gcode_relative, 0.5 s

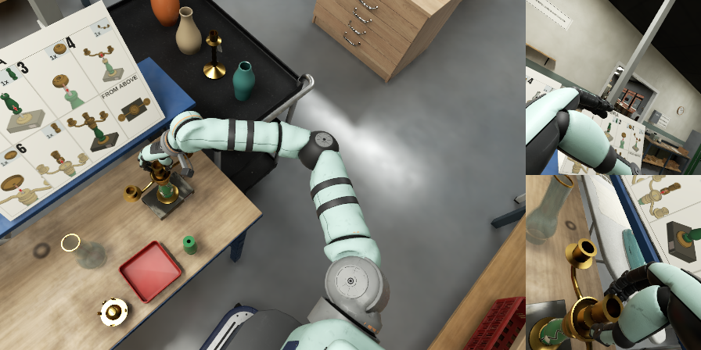R 574 -237 1082, -1 0 -100, 84 54 -1, 32, tips 13 17 104, 20 62 105, 5 62 106. L 431 228 1434, -3 -100 -6, -96 4 -27, 81, tips 13 10 103, 18 -89 104, 3 -89 105. Base. Camera 188 -22 1952, 17 -39 -91, -80 -59 11

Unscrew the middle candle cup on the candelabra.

T1 G91 G1 X0.1 Y0.7 Z-0.8 A-0.1 B0.3 C-55.5 S32.6
T1 M100 (index) 0.0 -1.4 -0.3
T2 G91 G1 X0.2 Y0.5 Z-0.2
